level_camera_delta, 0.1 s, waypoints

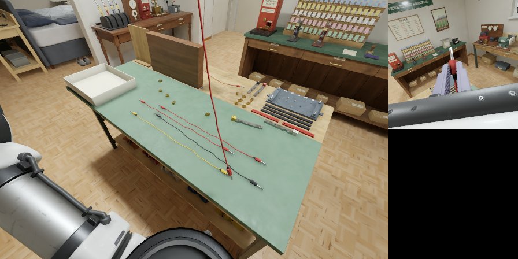R 22 -105 422, 93 9 37, 37 0 -93, 14. Base. Head -12 45. Camera 663, 0 71 71, 100 0 0

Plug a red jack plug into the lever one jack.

R499497500500500500486 B500500500
